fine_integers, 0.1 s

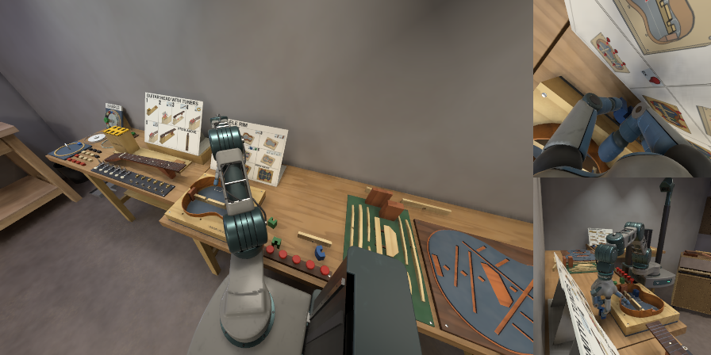R 425 -533 58, 0 0 -100, -100 -2 0, 37, tips 0 -14 157, -24 0 99, 0 43 158, -126 0 136. Base. Head -69 43. Camera -31 85 694, 26 -68 -68, -94 -35 0
42460,-53264,5784,22433,-21939,25,3716,0,-1360,15736,-2364,0,9862,0,4256,15810,-12603,0,13573,0,0,0,-12102,7521

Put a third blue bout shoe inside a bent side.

42317,-52893,9769,23306,-21067,-98,2268,0,-700,15403,-2346,0,9926,0,3067,15510,-12603,0,13571,-3,0,-3,-12086,7519
